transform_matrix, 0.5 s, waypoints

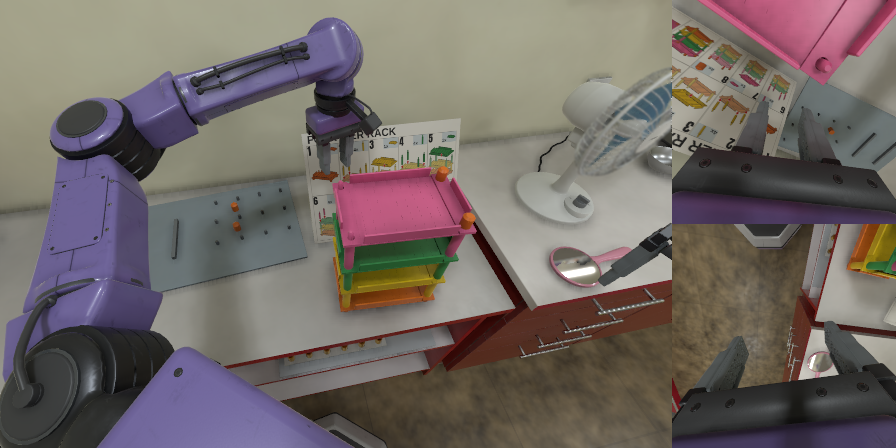R 400 -234 372, 0 0 -100, 56 83 0, 94. L 545 250 300, 0 0 -100, -84 55 0, 38. Base. Head 27 51. Camera 118 34 691, 56 28 -78, 45 -89 0
right matrix: -0.826 0.563 -0.002 0.400 0.563 0.826 0.003 -0.234 0.003 0.002 -1.000 0.372; gripper: 0.094
left matrix: -0.549 -0.835 0.003 0.545 -0.836 0.549 0.000 0.250 -0.002 -0.003 -1.000 0.300; gripper: 0.038
base: 0.000 0.000 0.000
head: 0.465 0.891

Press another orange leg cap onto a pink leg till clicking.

right matrix: -0.826 0.563 -0.002 0.400 0.563 0.826 0.002 -0.234 0.002 0.001 -1.000 0.372
left matrix: -0.549 -0.836 -0.002 0.498 -0.836 0.549 0.003 0.414 -0.001 0.003 -1.000 0.166; gripper: 0.039
